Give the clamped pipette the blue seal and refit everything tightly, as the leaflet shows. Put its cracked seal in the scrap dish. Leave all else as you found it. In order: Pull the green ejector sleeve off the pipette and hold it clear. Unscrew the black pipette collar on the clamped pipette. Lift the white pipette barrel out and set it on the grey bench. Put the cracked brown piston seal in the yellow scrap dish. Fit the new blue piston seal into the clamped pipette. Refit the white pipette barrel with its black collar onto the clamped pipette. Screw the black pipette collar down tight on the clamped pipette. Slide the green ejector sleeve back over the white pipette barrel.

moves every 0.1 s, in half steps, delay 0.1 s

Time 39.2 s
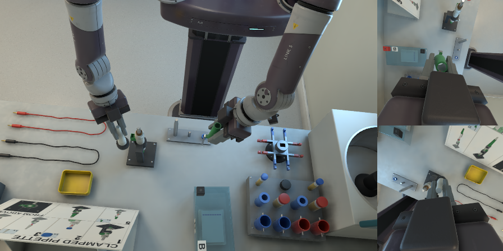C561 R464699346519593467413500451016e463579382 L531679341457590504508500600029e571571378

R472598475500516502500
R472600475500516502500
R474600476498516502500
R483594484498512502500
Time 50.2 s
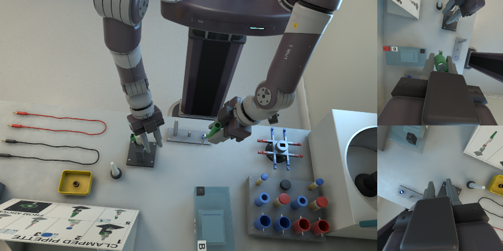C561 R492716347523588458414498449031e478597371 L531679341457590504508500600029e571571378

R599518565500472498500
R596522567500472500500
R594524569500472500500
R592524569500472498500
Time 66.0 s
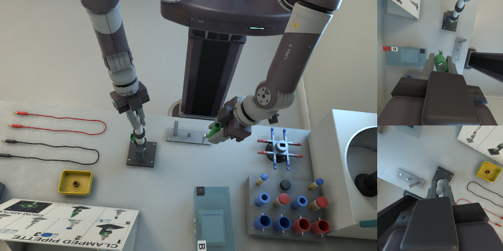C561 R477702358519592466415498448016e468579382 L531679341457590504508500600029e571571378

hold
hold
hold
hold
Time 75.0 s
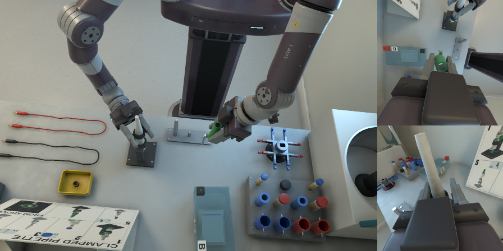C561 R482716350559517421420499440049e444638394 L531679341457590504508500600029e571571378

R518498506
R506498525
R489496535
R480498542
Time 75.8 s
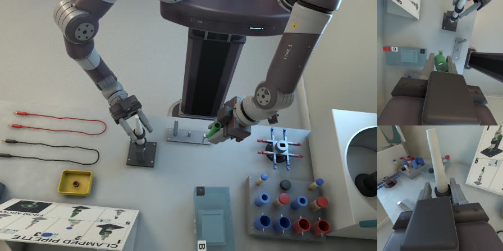C561 R479716357559517421420498440049e440638400 L531679341457590504508500600029e571571378

R478498494
R494498473
R519498464
R528498460
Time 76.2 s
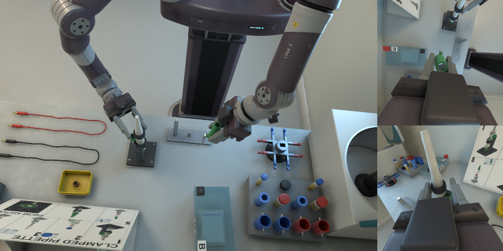C561 R476716358559517421420499440048e438638402 L531679342457590504508500600029e571571378

R530498461
R526498462
R523498464
R522498482
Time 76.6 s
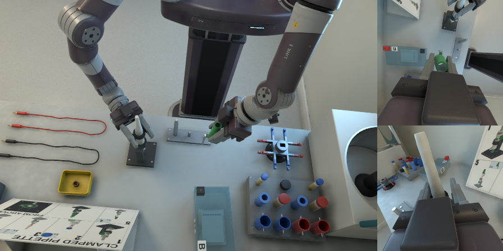C561 R482716350559517421420499440049e445638394 L531679341457590504508500600029e571571378

R520498504
R506498525
R489498537
R480498542
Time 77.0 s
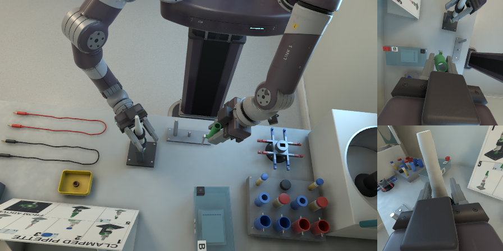C561 R485716349559517421420499440048e446638392 L531679341457590504508499600029e571571378

R480498546
R480498548
R480498546500498500500
R486498523500486500500
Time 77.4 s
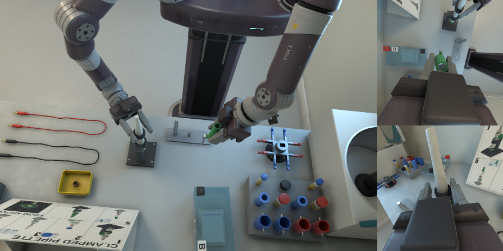C561 R480716357559517421420498440049e440638400 L531679341457590504508499600029e571571378

R496498500502476500500
R501498490502482500500
R501498492
hold
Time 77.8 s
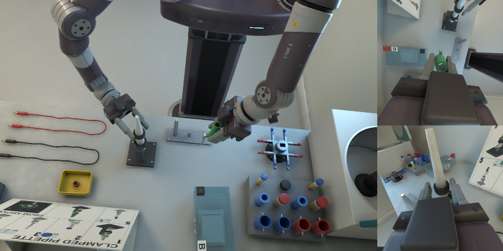C561 R478716359568517429428499431048e438638401 L531679342457590504508500600029e571571378

hold
R500498502500500500460
R502498502500500500460
R502498502500500500461
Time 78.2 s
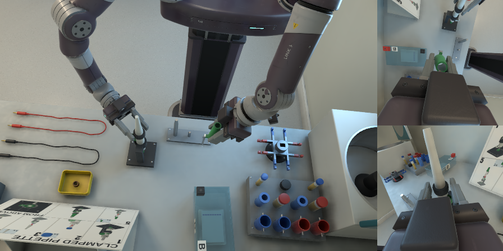C561 R477716358568517429428499431039e439638401 L531679341457590504508500600029e571571378

hold
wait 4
R502498500500510500500
R500498500500518500500
R500498500500516500500
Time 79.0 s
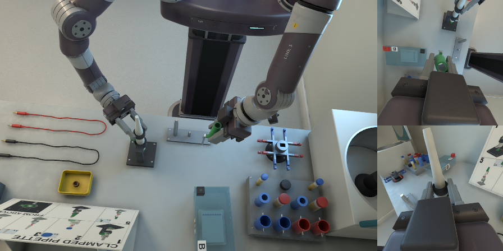C561 R478716358567517428427499432037e439638401 L531679341457590504508500600029e571571378

hold
R500498502
hold
R500498502498506502527
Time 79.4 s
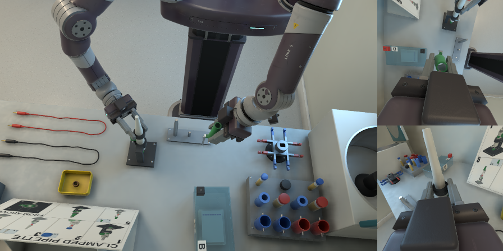C561 R478716358564517425424499435037e439638401 L531679341457590504508500600029e571571378

hold
R500498502500506500500
hold
R502498504 L502498502
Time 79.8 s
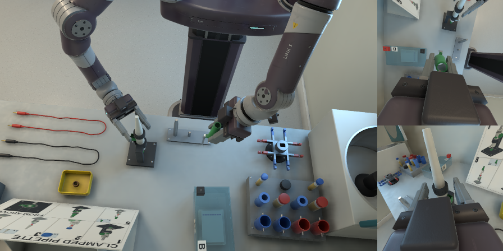C561 R477716358562517424422499437064e439638401 L531679341457590504508500600029e571571378

R497498512500504500500e487502507 L493496505e498502498
R490496523500508500500 L479494510
R476492542498512500500 L456490518
R464488561498516500500 L438484524
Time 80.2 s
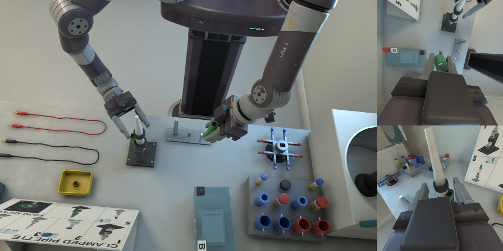C561 R475716361559517421420499440064e436638403 L527679342458590504508499600029e570571378

R457474576500514500500 L421480533
R455458580500508500500 L412478536
R459452573 L408476536
R466454561 L409478534
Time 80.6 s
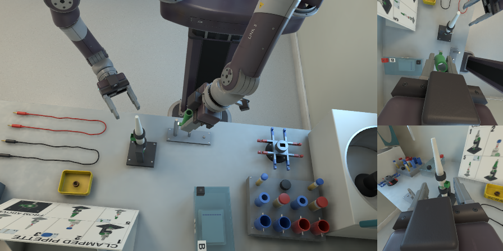C561 R466710377551517416415499448064e427634421 L510675349458591504508500600029e561570383

R476464542 L409478534
R486476527 L407478534
R495488514 L411480534
L417484533
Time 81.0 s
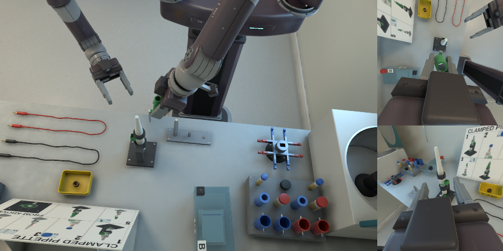C561 R461704385552517416415499447064e423626433 L490671355458591504508500600029e550570389

L436500524
L456520518
L479542510
L494556503
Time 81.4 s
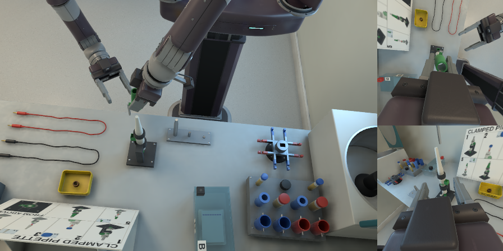C561 R460704385552517416415499447064e423626433 L477673360458591504508500600029e543575392

L502550500
L504534500
L504516502
hold
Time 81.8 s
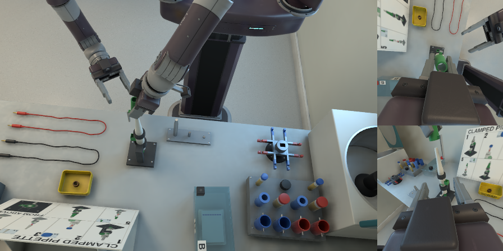C561 R461704385552517416415499447064e423626433 L476682360458591504508500600029e540581390

hold
hold
L506508501
L506522501
L506538501
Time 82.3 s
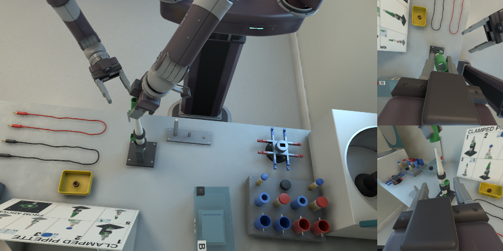C561 R461704385552517416415499447064e423626433 L476682360458590504508500600029e539582390

L504548502
L502552502
L504554502
L504542502
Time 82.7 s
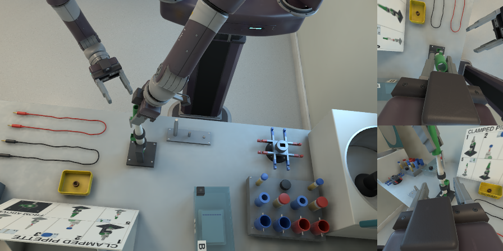C561 R461704385552517416415499447064e423626433 L477693360458591504508499600029e537590388

L502532502
L502526502
L504526502
L502520502
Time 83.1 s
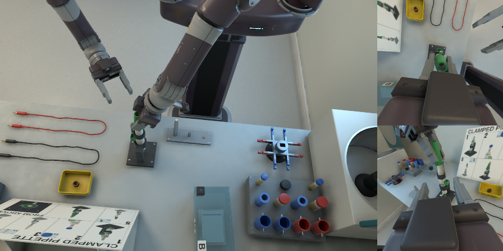C561 R461704385552517416415499447064e423626433 L477701360458591504508500600029e536596387

L502516502
L502508502
hold
L504498502
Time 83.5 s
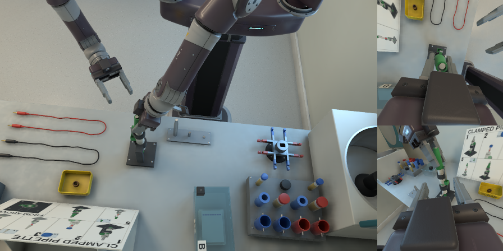C561 R461704385552517416415499447064e423626433 L477705360458591504508500600029e536599387

hold
hold
L502500502500496500500
L502502502500490500500
L502504502498486500500
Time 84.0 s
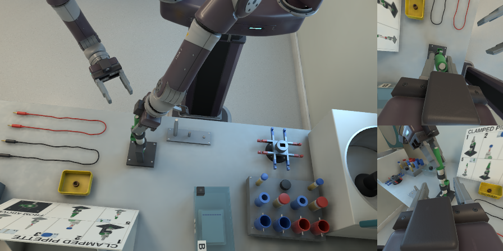C561 R461704385552517416415499447064e423626433 L477705360458591503506500600029e536599387

L502506502498488498500
L502508504
L502508502500498500500
L502504502
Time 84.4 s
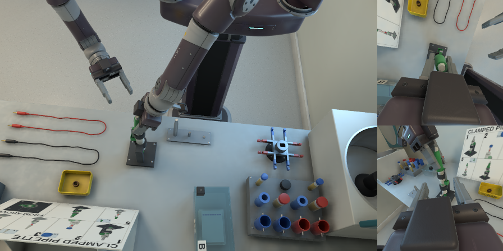C561 R461704385552517416415499447064e423626433 L477707360459591500499500600029e534600388

hold
L504498502
hold
hold
L504502502
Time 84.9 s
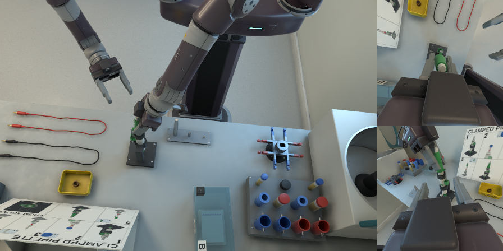C561 R461704385552517416415499447064e423626433 L477708360458591500499500600029e534601388

L502508502
L502510502
L502510500
L504506502
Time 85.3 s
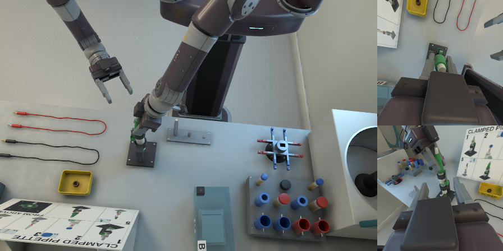C561 R461704385552517416415499447064e423626433 L476709360458591500499500600029e534602388

hold
hold
L504506500
L504510500
L504514502
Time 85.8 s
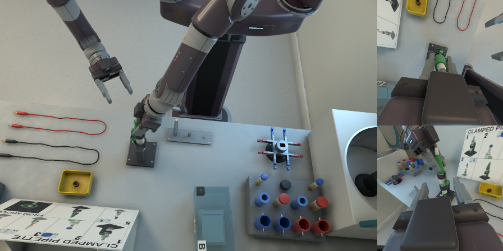C561 R461704385552517416415499447064e423626433 L476710360458591500499500600029e534603387

L504518502
hold
hold
L504506500
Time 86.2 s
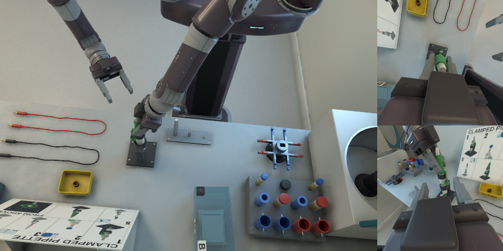C561 R461704385552517416415499447064e423626433 L476710360458591499499500600029e534603387

L504496502
L504494502
hold
hold
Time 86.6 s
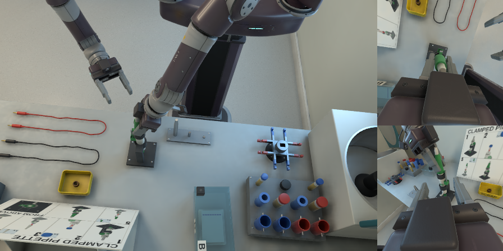C561 R460704385552517416415499447064e423626433 L476710360458591500499500600029e534602388

hold
L504494502
L504490502
L504490500
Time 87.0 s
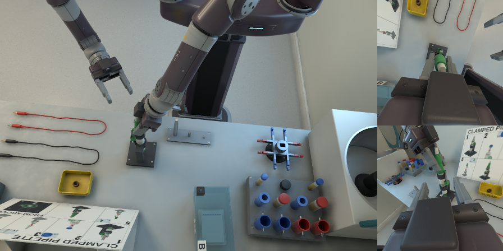C561 R461704385552517416415499447064e423626433 L476709360458591499499500600029e534602388

L502492502
L502498502
L502504502
L504510502
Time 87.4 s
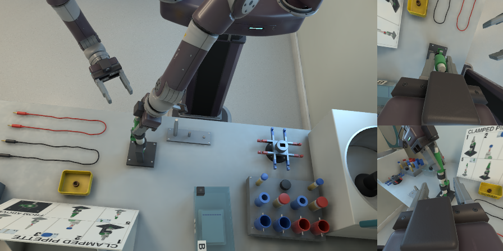C561 R461704385552517416415499447064e423626433 L476708360458591500499500600029e534601388

L504512502
hold
hold
hold
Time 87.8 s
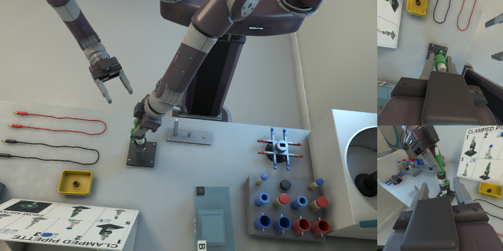C561 R461704385552517416415499447064e423626433 L476710360458591499499500600029e534603387

L504508502
L504512502
L504516502
L504518502
L504520502
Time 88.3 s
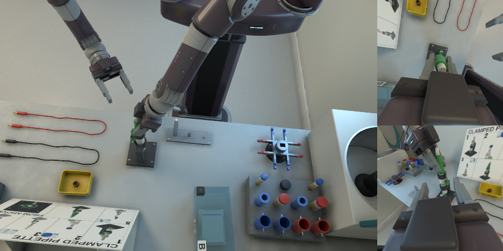C561 R461704385552517416415499447064e423626433 L476710360458591499499500600029e534603387

hold
hold
L504506502
L504496502
L504494502
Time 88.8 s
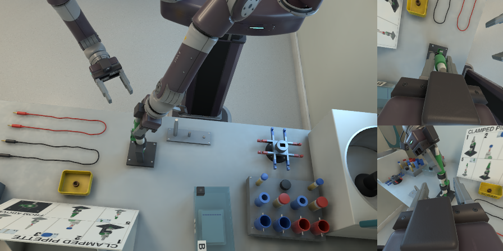C561 R461704385552517416415499447064e423626433 L476710360458591499499500600029e534603387

L504492502
hold
hold
L504492502500500500531
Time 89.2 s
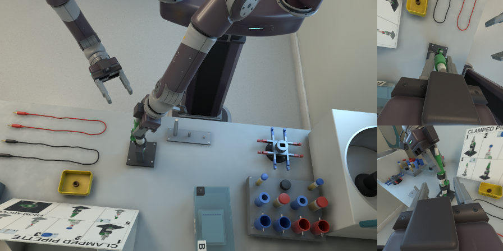C561 R460704385552517416415499447064e423626433 L476710360459591500499500600029e534603388

hold
hold
hold
L504500502
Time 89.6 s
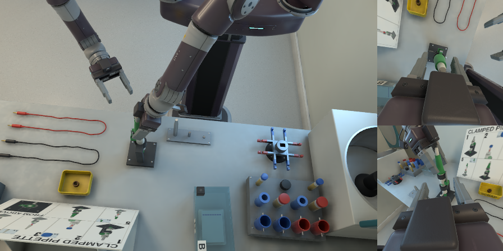C561 R461704385552517416415499447064e423626433 L476709360459591499499500600060e534602388

L502488502
L504470502
L504442502
L504418502
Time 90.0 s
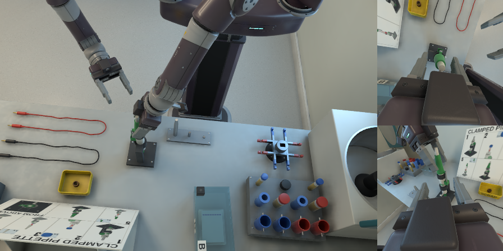C561 R460704385552517416415499447064e423626433 L476706360459591500499500600060e534599388

L504398502
L508394501
L522404496500500500500
L541422490
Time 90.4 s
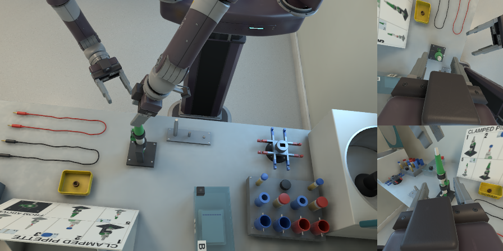C561 R461704385552517416415499447064e423626433 L477685360458591499499501600060e538584391

L562444480
L573464474
L562478480
L543486488
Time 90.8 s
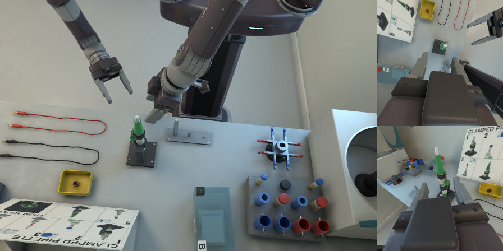C561 R461704385552517416415499447064e423626433 L488675356458591499499500600060e547572390

L520494496
L508498501
hold
hold
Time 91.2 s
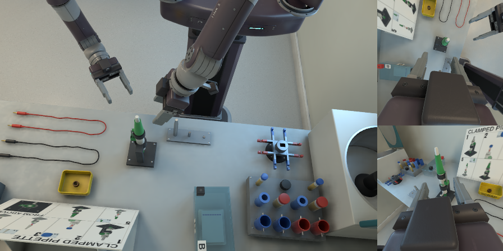C561 R460704385552517416415499447064e423626433 L493673354458591499499500600060e550570390

hold
hold
hold
hold
hold
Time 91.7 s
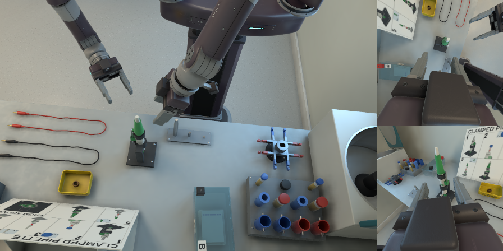C561 R461704385552517416415499447064e423626433 L493673354458591499499500600060e550570390

hold
hold
hold
hold
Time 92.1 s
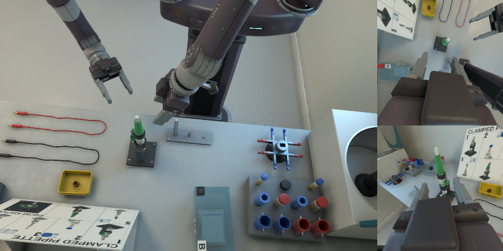C561 R461704385552517416415499447064e423626433 L493673354458591499499500600060e550570390

hold
hold
hold
hold
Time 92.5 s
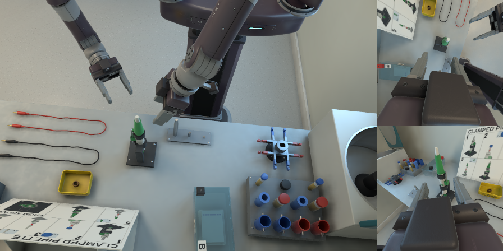C561 R461704385552517416415499447064e423626433 L493673354458591499499500600060e550570390

done
